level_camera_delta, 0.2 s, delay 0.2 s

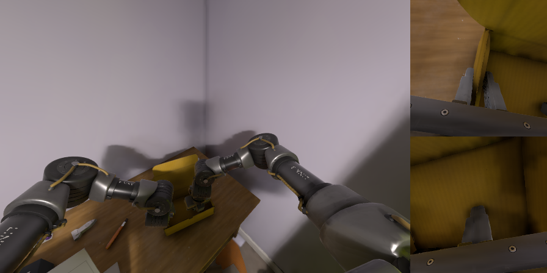R -52 691 359, -18 97 13, 89 11 43, 0. L -200 663 325, -21 86 47, 91 -1 42, 18. Base. Camera 1548, 0 57 82, 100 0 0

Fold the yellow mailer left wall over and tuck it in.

R500511501500500500500 L492500501499499501491 B500500500
